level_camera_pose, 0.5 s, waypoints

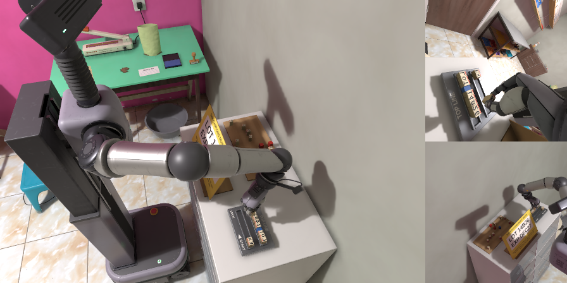R 109 808 393, 0 100 1, -78 1 -63, 5, tips 13 27 104, 13 50 105, 5 38 53, -8 36 47. Base. Camera 899, -1 76 65, 100 2 0
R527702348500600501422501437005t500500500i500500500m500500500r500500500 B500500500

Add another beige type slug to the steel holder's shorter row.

R524705335500600501404500472000t501510497i502490497
